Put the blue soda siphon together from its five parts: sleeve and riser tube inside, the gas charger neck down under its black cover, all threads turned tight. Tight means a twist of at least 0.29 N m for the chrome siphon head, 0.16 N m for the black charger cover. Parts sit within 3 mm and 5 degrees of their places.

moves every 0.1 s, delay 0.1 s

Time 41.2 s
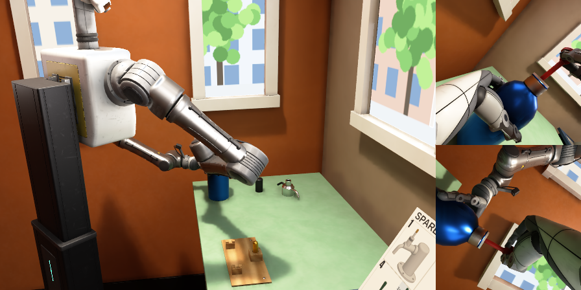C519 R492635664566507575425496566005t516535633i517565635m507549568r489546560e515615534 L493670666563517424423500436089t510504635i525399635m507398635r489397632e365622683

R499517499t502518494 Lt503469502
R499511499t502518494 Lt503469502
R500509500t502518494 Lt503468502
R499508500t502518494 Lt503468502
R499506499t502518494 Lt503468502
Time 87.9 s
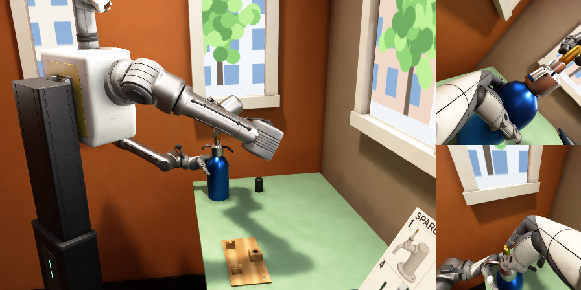C519 R494628665449579534555499584008t516532634i517565635m507549567r489547560e528596540 L493670665564517425424500436090t509505634i525399636m507398636r489397631e364622683

Rt499493500i499510500m500499508r500497507
Rt500497500m500499506r500497507
Rt500499500m499499508r500499506
Rm499500506r500500504
R501497499r500500503
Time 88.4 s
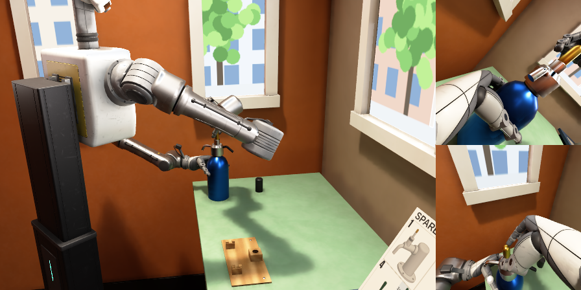C519 R494628665449579534555499584019t514526634i516576635m507547576r489544569e528596540 L493670665564517425424500436090t509505634i525399636m507398636r489397631e364622683

R504492496
R508485494m500500502
R513478491
R520476493499498498500e515467495
R532480499497494495500
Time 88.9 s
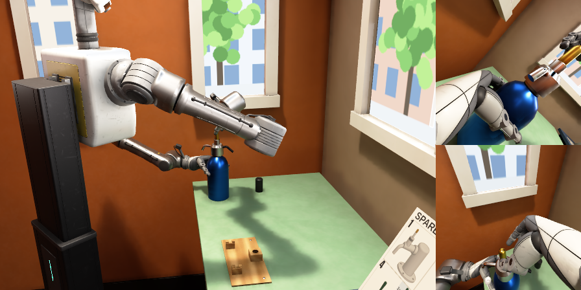C519 R498622662449579534554499584020t514525634i516576635m507547580r489543571e532588537 L493670665564517425424500436090t509505634i525399636m507398636r489397631e364622683

R540487506496490492500
R542494510495488490500
R540501511495487489500
R537508511495486488500 L498502499
R533516511496486488500
